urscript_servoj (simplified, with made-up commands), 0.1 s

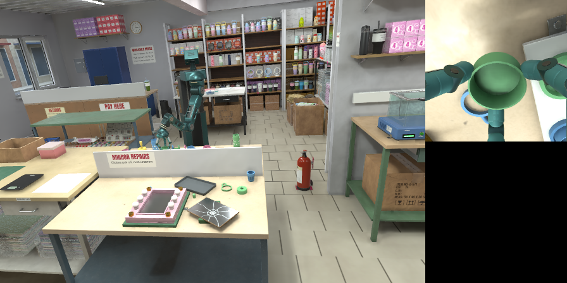R joints 56 31 99 -16 -92 -162, 332 -429 78, 0 -1 -100, -17 99 -1, 54, tips 0 -34 152, 32 18 152, -30 17 152. Torso joints 655. Base. Camera 2325 -854 827, -86 37 -35, 42 90 -9
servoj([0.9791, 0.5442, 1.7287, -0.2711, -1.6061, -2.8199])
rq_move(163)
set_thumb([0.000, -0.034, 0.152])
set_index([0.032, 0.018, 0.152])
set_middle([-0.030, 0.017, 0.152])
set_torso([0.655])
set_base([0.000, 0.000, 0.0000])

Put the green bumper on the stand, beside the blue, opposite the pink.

servoj([0.9593, 0.4096, 1.9947, -0.2924, -1.7491, -2.8430])
rq_move(188)
set_thumb([0.000, -0.024, 0.149])
set_index([0.018, 0.011, 0.148])
set_middle([-0.016, 0.010, 0.147])
set_base([0.000, 0.000, -0.0004])
